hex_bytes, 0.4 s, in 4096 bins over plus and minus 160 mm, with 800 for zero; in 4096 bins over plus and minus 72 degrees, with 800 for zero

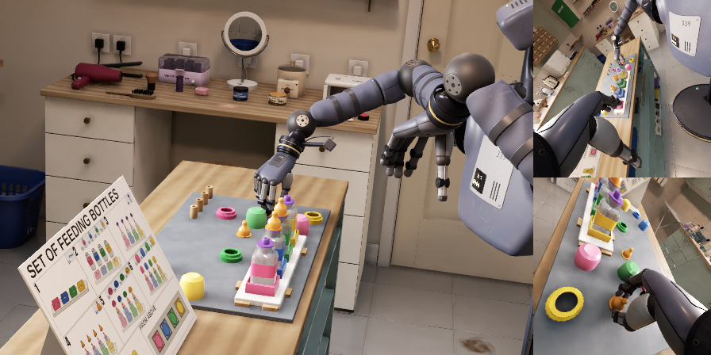R 75 757 2034, 1 100 0, -62 0 -79, 23, tips 15 27 124, 24 65 125, 6 64 125, -10 40 66, -22 39 59. L 285 442 1361, 0 100 0, 36 0 -93, 96, tips 15 12 123, 21 -106 124, 4 -106 125, -13 -107 122, -28 -104 102. Camera 784, 2 32 95, 100 -7 0

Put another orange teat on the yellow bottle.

82A82672A800800800F3780D8537EF7FC7CE7F68017EC7F48018007C48068017D5800800800800800800000800800800800800800800800800800800800800800800
